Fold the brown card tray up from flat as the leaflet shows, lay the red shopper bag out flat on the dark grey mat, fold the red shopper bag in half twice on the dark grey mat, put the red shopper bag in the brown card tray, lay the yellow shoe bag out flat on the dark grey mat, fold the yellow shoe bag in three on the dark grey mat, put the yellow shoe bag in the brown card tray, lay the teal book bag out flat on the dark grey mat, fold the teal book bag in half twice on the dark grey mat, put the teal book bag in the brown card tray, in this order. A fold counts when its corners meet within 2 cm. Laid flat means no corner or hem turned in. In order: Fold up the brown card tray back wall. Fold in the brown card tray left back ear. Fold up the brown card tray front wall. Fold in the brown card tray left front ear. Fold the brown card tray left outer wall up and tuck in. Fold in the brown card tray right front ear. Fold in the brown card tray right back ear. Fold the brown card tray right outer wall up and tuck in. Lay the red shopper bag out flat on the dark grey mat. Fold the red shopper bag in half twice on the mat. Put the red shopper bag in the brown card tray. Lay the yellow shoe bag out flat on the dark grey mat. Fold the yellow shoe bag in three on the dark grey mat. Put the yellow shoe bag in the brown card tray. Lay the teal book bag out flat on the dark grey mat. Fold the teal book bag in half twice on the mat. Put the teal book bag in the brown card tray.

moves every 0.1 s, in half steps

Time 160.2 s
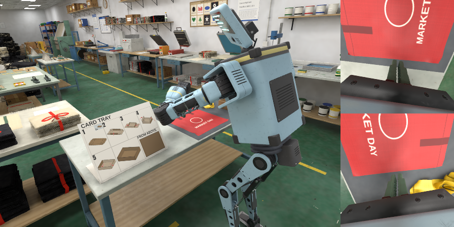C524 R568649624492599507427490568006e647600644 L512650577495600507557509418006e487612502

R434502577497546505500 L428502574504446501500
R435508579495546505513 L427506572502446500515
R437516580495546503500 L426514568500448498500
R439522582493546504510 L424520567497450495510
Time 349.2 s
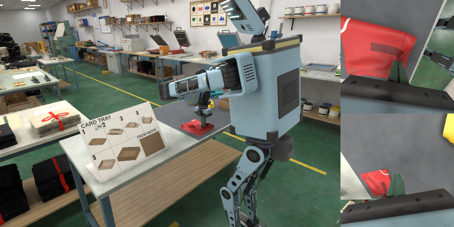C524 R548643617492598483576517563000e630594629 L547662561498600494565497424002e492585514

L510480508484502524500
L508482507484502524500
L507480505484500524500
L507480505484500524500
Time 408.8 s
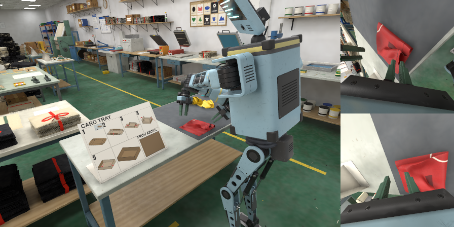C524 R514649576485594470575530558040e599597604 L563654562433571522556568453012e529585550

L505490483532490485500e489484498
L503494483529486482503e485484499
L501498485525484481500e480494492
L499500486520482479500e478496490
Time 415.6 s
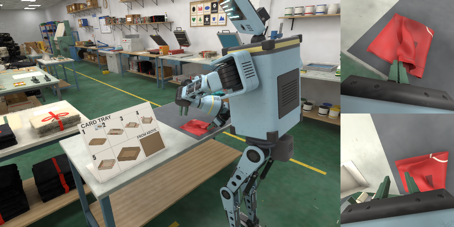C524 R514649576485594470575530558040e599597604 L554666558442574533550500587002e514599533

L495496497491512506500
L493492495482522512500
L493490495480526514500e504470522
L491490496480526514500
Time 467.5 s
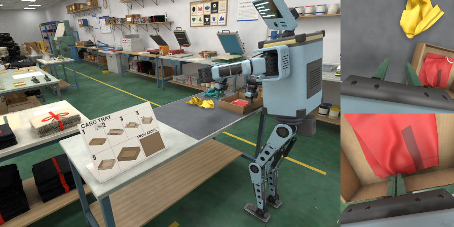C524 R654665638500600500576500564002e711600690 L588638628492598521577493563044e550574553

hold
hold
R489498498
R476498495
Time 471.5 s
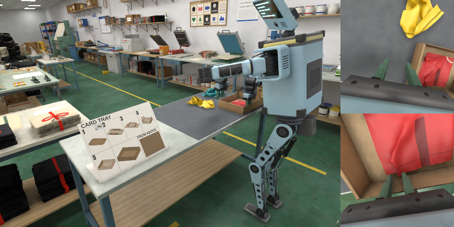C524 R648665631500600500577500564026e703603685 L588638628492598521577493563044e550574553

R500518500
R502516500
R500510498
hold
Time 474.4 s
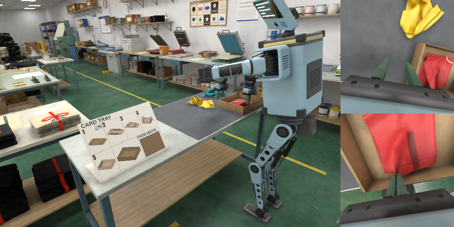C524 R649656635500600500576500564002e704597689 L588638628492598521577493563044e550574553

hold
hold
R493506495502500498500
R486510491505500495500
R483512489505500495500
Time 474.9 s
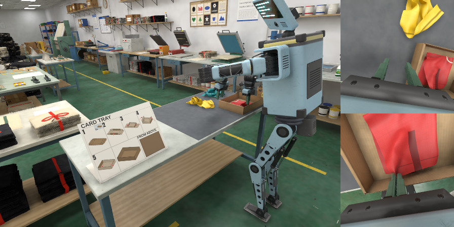C524 R647657634502600502576497564002e701598687 L588638629492598521577493563044e550574553

R483512489505500495500
R488516490507500492500
R490518490507500492500
R492520491507500492500
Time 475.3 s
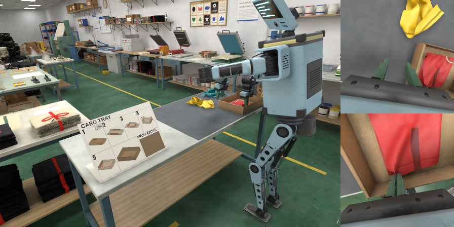C524 R644660632507600506576491564002e695599684 L588638628492598521577493563044e550574553

R492522493507500492500
R494522493507500492500
R496520493507500494500
R497512495504500497500
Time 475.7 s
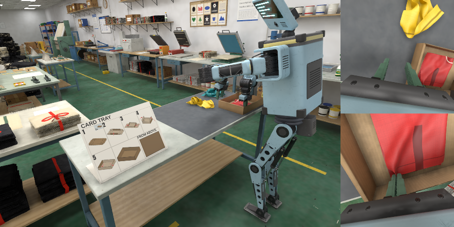C524 R643665630513599511575483563002e690601679 L588638628492598521577493563044e550574553

hold
hold
hold
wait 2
R500508500500500500510
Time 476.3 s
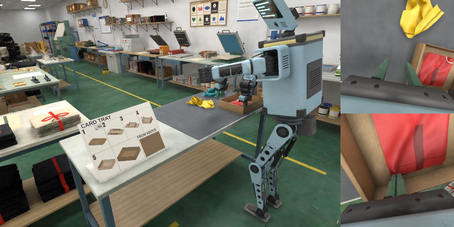C524 R643666630513599511575483564002e690602679 L588638628492598521577493563044e550574553

R500514502500500500507
R500510500
R498504498498500500506
R497502496
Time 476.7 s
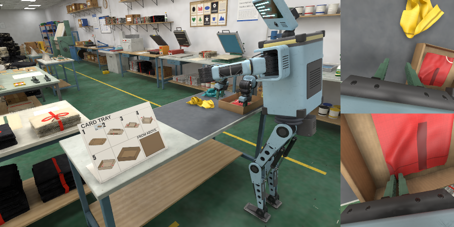C524 R643667630513599511575483564009e690602679 L588638628492598521577493563044e550574553

R497500496498500502505
R497498496
R498496498496500503510
R500486498493500508500
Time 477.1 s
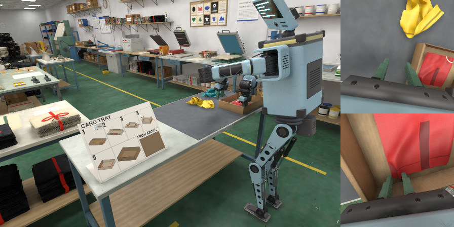C524 R642667629511599510576485564026e690603679 L588638628492598521577493563044e550574553

R502474498490500512507
R504466497489500515500
R506466499488500513500
R504478501493500508500
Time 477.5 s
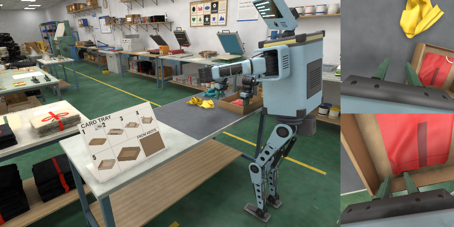C524 R643661629501600501576498565036e696601683 L588638628492598521577493563044e550574553

hold
hold
hold
R506462517500504500500e508474519 L506474521493530504500
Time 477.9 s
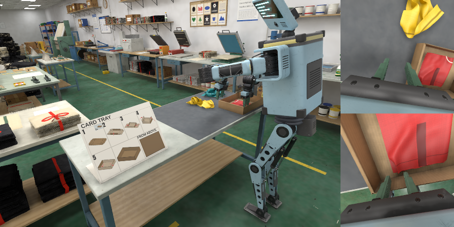C524 R643660629500600500576500565036e697600684 L588638628492598521577493563044e550574553

R510426537500508500500 L515446542486560509500
R510412549500510500500 L517434554484570510500
R510418549498512500500 L516444550483568508500
R504422556500518502500 L516448548487566507500
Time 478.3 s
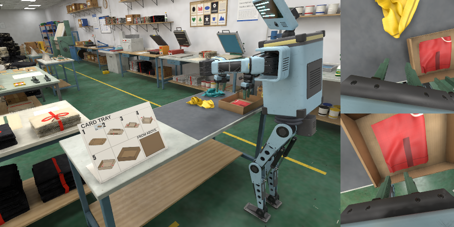C524 R645642639500600500581500559036e702591691 L591625639494599512598503520044e553565567

R498432568500526502503 L518456545491560506500
R491444584501536504500 L522466545495554503500
R483454595501546506500 L523474544498550500500
R480460600502550508500 L523480542500546498500e518486535
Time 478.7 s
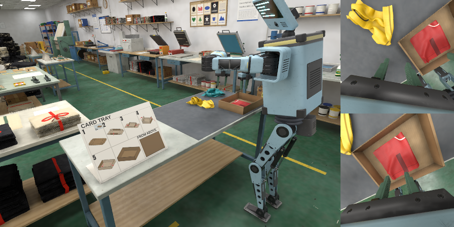C524 R643629656496600501594503535039e710583696 L596617648496600509597506478044e558561577

R478460601504550507500 L521480541502544498500e517486533
R480458602504550507500e523468512 L521480541502546500500e519490533
R480458602502552508503e520468510 L523482540502546500500
R478460603502552508500 L523482540502546498500
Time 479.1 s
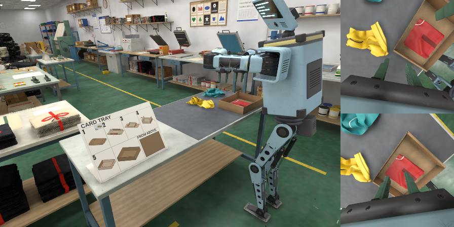C524 R638620679492600505600508497040e716577699 L601613657501600510584505446044e562558585

R480462602502550508503 L523482540500546498500
R480460602504550507500 L523480540500546498500
R481460604504552507500 L523480542502546498500
R480458602502552508500 L523482540502544498500
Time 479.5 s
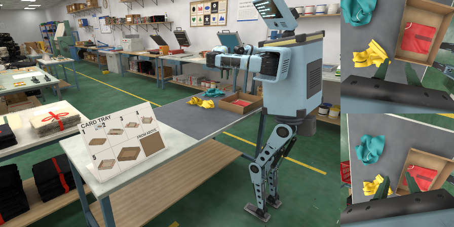C524 R634612701490599510590514459043e716572700 L606609666506599508560503420044e569558593

R481462594502548508500 L522484536502542500500
R487478558503528504500 L513488522502526500500
R496492519502510502500 L504494507
hold
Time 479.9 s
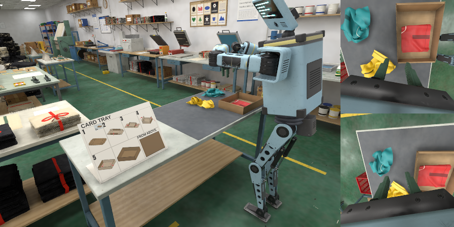C524 R632606715489599513578516439043e713569700 L609606671508599507543503410044e573557597

R500500498
hold
hold
R500500500 L500502500 B500501500
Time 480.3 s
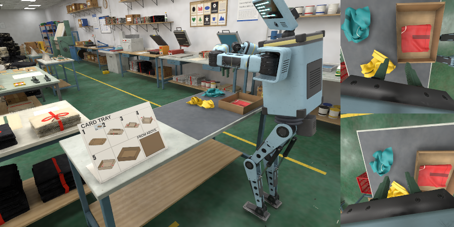C524 R632606715489598513578517440043e713569700 L609606671508599507543503410044e573557597

B500505500
B500511500
B500518501
B500523501
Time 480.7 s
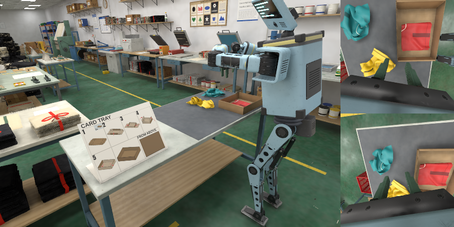C524 R629607712488598513578517440043e710569697 L606606668508599507543503410044e569557594

B500527501
B500531500
B499533501
B499534501
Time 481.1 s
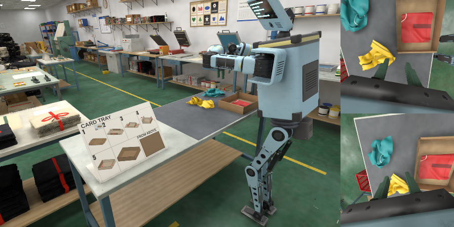C524 R618606703489598513578517440043e699569688 L596606659508599507543503410044e559557585

B500534501
B500535501
B500533501
B500529501
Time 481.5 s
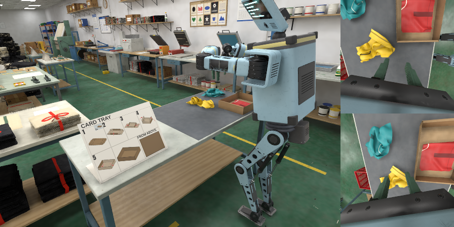C524 R606606693489598513578517440043e688569679 L583606649508599507544503410044e548557575

B500526500
B499521500
B499516500
B500511501
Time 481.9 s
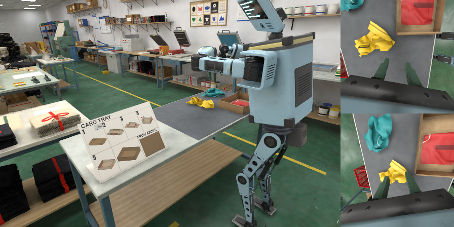C524 R598606686489598513578517440043e680569672 L576606643508599507544503410044e540557569

hold
hold
hold
hold
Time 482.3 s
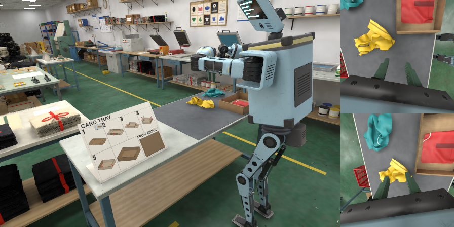C524 R597607686489598513578517440043e679569672 L575606642508599507544503410044e539557568

hold
hold
hold
hold
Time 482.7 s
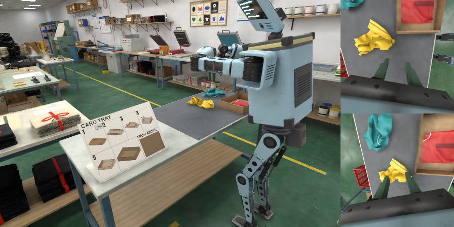C524 R597606686489598513578517440043e679569672 L575606642508599507544503410044e540557568

hold
R500512500 L500510500e496520503
R500530500498500498500e496532509 L500528500498500498500e491552508
R500546500497500496500e493554516 L500546500e485580515
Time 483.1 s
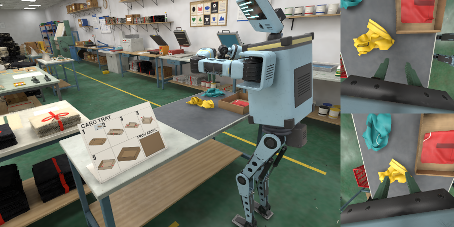C524 R597610686489599512579516440043e679572672 L575609642509599506544502410044e539563569

R500550500498500498500e494564520 L500548500498500498500e481588516
R500550500e498566519 L500550500e482586514
R500544500e497562517 L502544500e486578513
R500538500e495558515 L502538500e488570513
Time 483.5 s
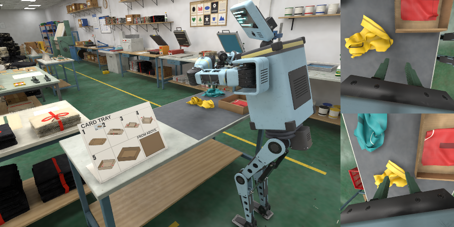C524 R597622686490599511579515440043e678587676 L575621642510599505544500410044e535582572

R500536500e495556513 L500536500e490566512
R500538500e494556511 L500538500e492564510
R500536500e496552509 L500536500e494560509
R500532500e496548509 L500534500e494556509
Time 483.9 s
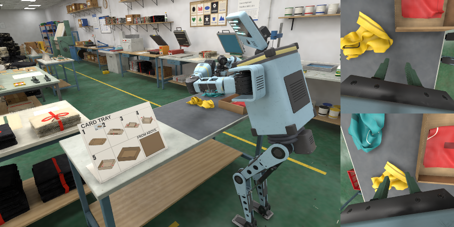C524 R597630686490599511579515440043e677599679 L575630642509599506544501410044e533596574

R500534500502500500500e496550509 L500536500e496556509
R500536500502500502500e495552507 L500536500502500502500e498558509
R500536500e497552505 L500536500e500556508
R500532502e495546505 L500534502e500552508
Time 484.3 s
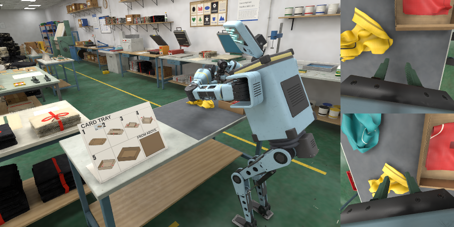C524 R598638686489599512579516440043e676610680 L575638642509599507544502410044e533609576

R498532502e495546505 L500534502e502552508
R500530500e495546503 L500530500e502552508
R500522500502500500500e493538504 L500520500e504544507
Re494522501 L500508500500500502500e503526505
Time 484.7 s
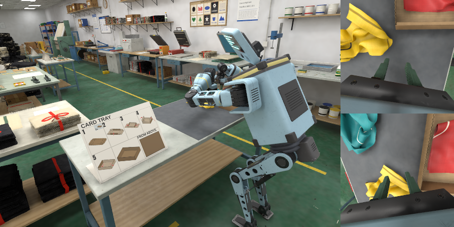C524 R598644686489599513579516440043e675620681 L575644642509599507544502410044e533620578

R498498500500500502500 Le502510502
hold
L500504500500500500500
hold
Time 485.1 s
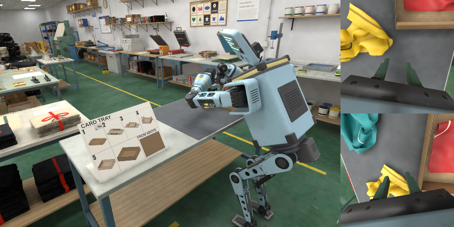C524 R597644686488598513578517440043e675620681 L575644642508599507544503410044e533621578

R498504500 L500502500
R476518513497500495500e482484502
R447534529492500491500e455464501
R431540541488500490500e435466493
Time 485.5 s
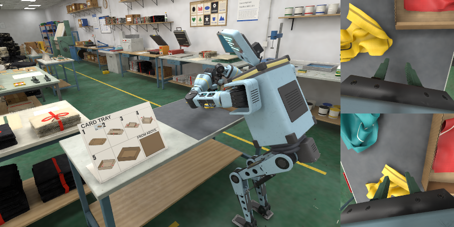C524 R592647689492599510579513440043e670617681 L575644642508599507544503410044e533621578

R429540543488502490500
R435538540490502492500
R438536537492500491500
R451528529492500493500
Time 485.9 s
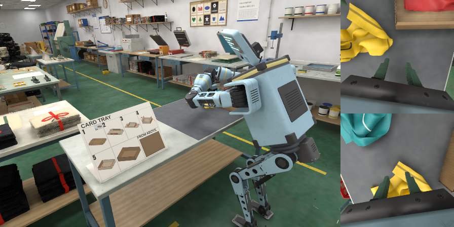C524 R579655697498600502579503439043e651613676 L575644642508599507544503410044e533621578

R474516514
hold
hold
hold
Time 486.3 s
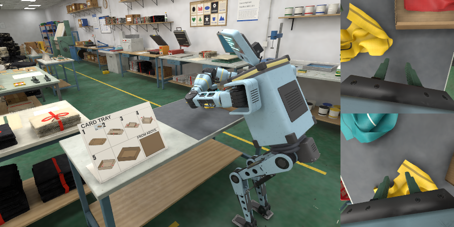C524 R574657700501600500579499439043e646612674 L575644642508599507544503410044e533621578

R498532498500496500500
R499558494500494498500
R501560494
R500546498500498498500
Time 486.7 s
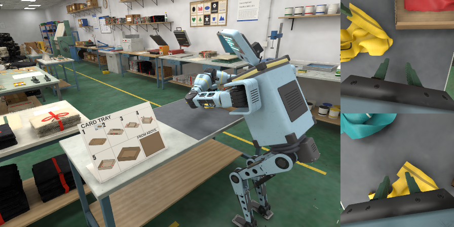C524 R574667699501600500581499441043e646617673 L575644642508599507544503410044e533621578

R500534500
R498522500
R500512500
hold
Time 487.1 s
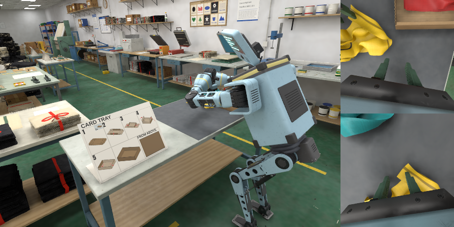C524 R574671699502600499581498441043e645618672 L575644642508599507544503410044e533621578

hold
R504512497500500500497
R507510494
R509510494500500500491
R509510494500500500485
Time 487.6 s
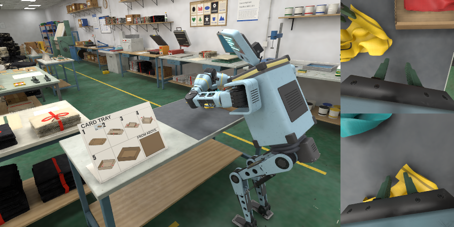C524 R575670698502600499581498441032e647619673 L575644642508599507544503410044e533621578

R507510494500500500500
R505510497500500498492
R507510494498500498500
R507510496498500498492
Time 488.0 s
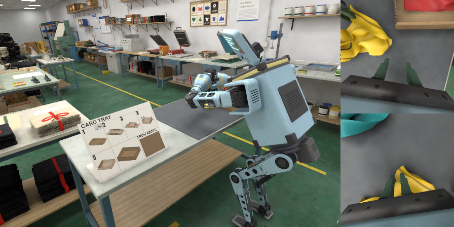C524 R576670697503600498581497442016e648619673 L575644642508599507544503410044e533621578

R509510494497500496492
R507510494497500495500
R507510494496500493495
R507510494497500495500
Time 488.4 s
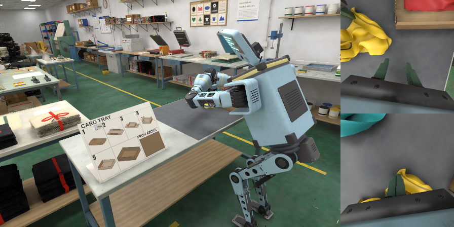C524 R578670696505600496581494442000e648619673 L575644642508599507544503410044e533621578

R505510497497500496500
R506506499
R505484497500500500500
R504460499503500504500
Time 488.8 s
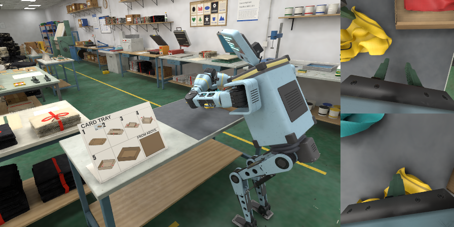C524 R578669696507600495581492442000e648619674 L575644642508599507544503410044e533621578

R500442500505500505500
R500444500505500503500
R500466500502500502500
hold
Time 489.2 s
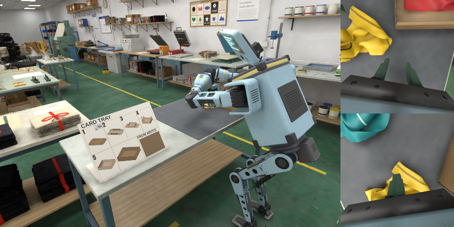C524 R578659696503600499581496442000e650614676 L575644642508599507544503410044e533621578

R500500500
L500500500
hold
hold
R489526508500490500535
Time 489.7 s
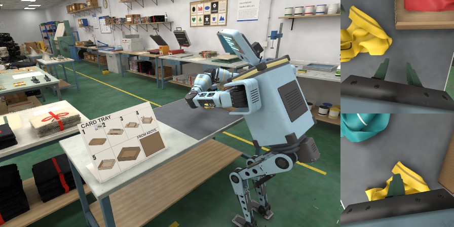C524 R578659696503600498582496442000e650614676 L575644642508599507544503410044e533621578

R479552517498480498538
R482556514498484498500
R493544506
R498532502
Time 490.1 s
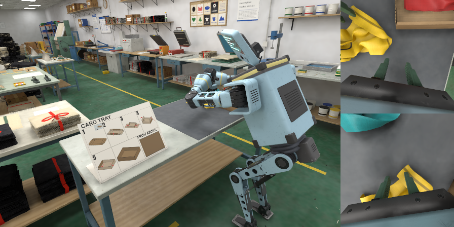C524 R575670698504600497586495450038e645617672 L575644642508599507544503410044e533621578

R500522500
R500512500
hold
hold
R504510499500500498496
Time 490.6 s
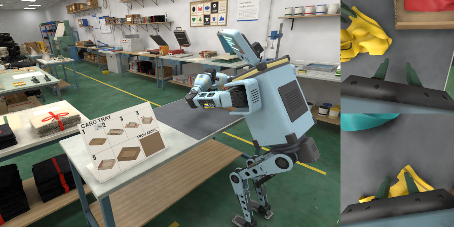C524 R575671698504600498587495450038e645618672 L575644642508599507544503410044e533621578

R505510497500500498490
R507510496500500498500
R507510496500500498493
R509510496499500496500
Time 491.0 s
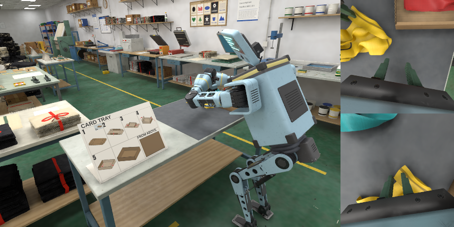C524 R577671697506600497587493450021e646618673 L575644642508599507544503410044e533621578

R507510496499500496490
R509510496497500496490
R507510496498500498494
R509510496500500498494
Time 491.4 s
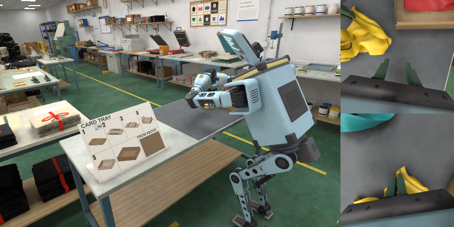C524 R578670697507600496587491451003e646618673 L575644642508599507544503410044e533621578

R509512496
R509512496
R509510496500502498495
hold
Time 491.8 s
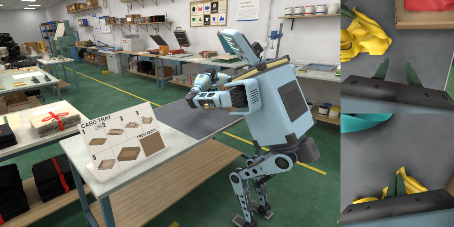C524 R579670696507600496586492450002e648619674 L575644642508599507544503410044e533621578

R506506499500500498500
R506486499500500500500
R506460499502500502500
R500440500503500505500
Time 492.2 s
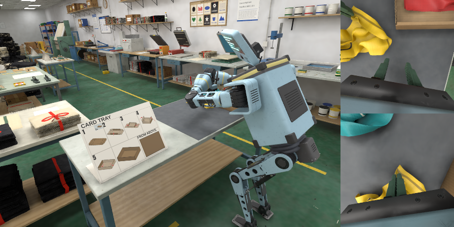C524 R579665696506600497587494450002e650617675 L575644642508599507544503410044e533621578

R500442500503500505500
R500466500
R500490500500500502500
hold
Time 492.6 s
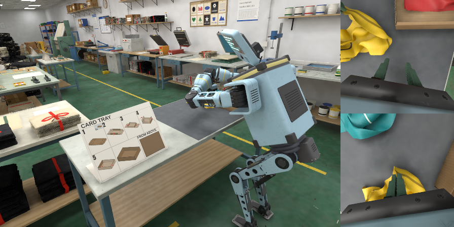C524 R579659696503600499587496450002e651614676 L575644642508599507544503410044e533621578

hold
hold
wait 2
R508474507503500504500
R515448513506500507500
